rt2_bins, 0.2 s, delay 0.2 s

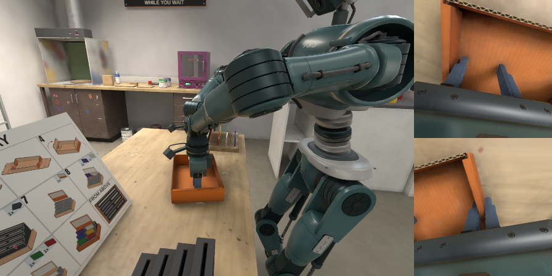R 457 -34 19, 1 -1 -100, 16 -99 1, 9. L 426 143 15, 0 0 -100, 17 -99 0, 54. Base. Camera 372 702 399, 4 -93 -36, -100 -5 2

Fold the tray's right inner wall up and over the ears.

0 128 128 133 128 128 128 238 128 128 128 128 128 128 130 128 128 128
